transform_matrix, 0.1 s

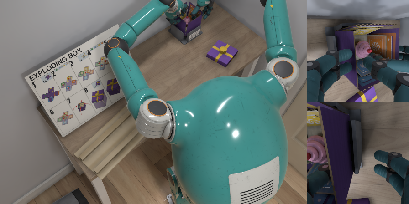R 652 -219 856, 2 16 -99, 31 -94 -14, 48, tips 0 -33 145, 12 32 147, -12 32 146. L 633 -103 921, 33 -44 -83, 15 -85 51, 15, tips 0 16 145, 12 -16 146, -12 -16 147. Base. Camera -392 416 2021, 49 -18 -85, -36 -93 0
right matrix: 0.949 0.315 0.016 0.652 0.309 -0.938 0.158 -0.219 0.065 -0.145 -0.987 0.856; gripper: 0.048; thumb: 0.000 -0.033 0.145; index: 0.012 0.032 0.147; middle: -0.012 0.032 0.146
left matrix: 0.931 0.148 0.333 0.633 0.293 -0.848 -0.441 -0.103 0.217 0.508 -0.833 0.921; gripper: 0.015; thumb: 0.000 0.016 0.145; index: 0.012 -0.016 0.146; middle: -0.012 -0.016 0.147
base: 0.000 0.000 0.000

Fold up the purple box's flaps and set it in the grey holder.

right matrix: 0.949 0.316 0.021 0.655 0.306 -0.932 0.193 -0.219 0.080 -0.177 -0.981 0.871; gripper: 0.047; index: 0.012 0.032 0.146; middle: -0.012 0.033 0.146
left matrix: 0.931 0.148 0.333 0.633 0.293 -0.848 -0.441 -0.103 0.217 0.509 -0.833 0.921
